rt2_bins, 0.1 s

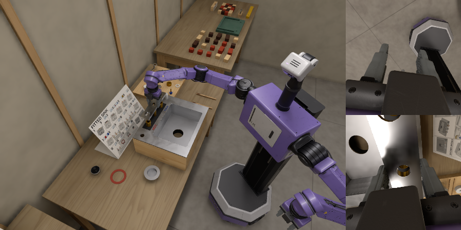R 542 -499 284, 0 0 -100, 64 -77 0, 55. L 340 399 327, 0 0 -100, 0 -100 0, 51. Base. Camera 883 440 1323, -30 -58 -76, -89 45 0

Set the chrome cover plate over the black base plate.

0 129 128 126 128 128 128 132 128 128 128 128 128 128 117 128 128 128
